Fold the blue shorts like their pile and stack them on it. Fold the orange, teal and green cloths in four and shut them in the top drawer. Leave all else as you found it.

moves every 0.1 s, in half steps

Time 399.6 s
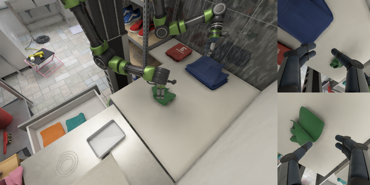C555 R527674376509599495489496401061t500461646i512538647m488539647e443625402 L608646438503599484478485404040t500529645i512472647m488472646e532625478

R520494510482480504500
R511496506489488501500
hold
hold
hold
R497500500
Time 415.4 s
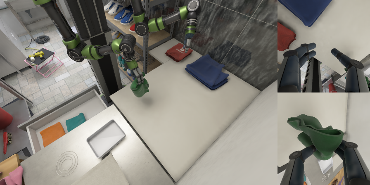C555 R488657386538579451545438436012t500488641i512515646m488517647e395627422 L570645449503599484478485404040t500529645i512472647m488472646e494625488

B448463500
B452465500
B457469500
B463474500
B472480499
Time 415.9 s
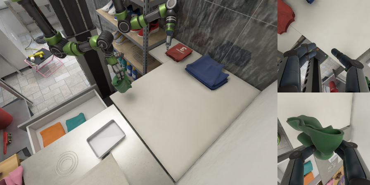C555 R459657395538579451545438436012t500488641i512515646m488517647e367627430 L540645458503599484478485404040t500529645i512472647m488472646e465625497

B481486500
B491493500
hold
hold
hold
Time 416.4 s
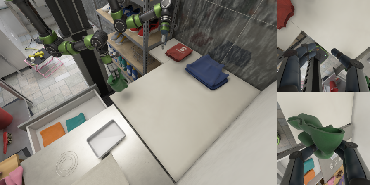C555 R454657396538579451545438435012t500488641i512515646m488517647e360627432 L535645459503599484478485404040t500529645i512472647m488472646e459625499

hold
hold
hold
hold
hold
